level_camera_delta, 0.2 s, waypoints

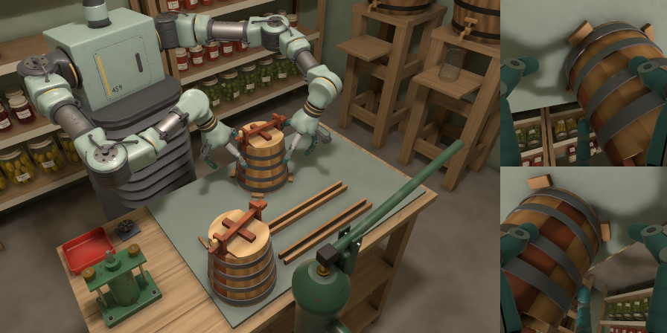R -88 742 919, 37 92 14, -62 13 78, 111, tips 0 -64 146, 55 31 147, -55 32 146. L 101 746 955, -39 92 -1, -29 -13 -95, 111, tips 0 64 146, 55 -31 146, -55 -32 147. Base. Camera 856, -3 65 76, 100 4 0

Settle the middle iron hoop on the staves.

R503502500500501500497t500503500i500500500m498490500 L497503498500500501498t500498500i500500500m498506500 B500500500
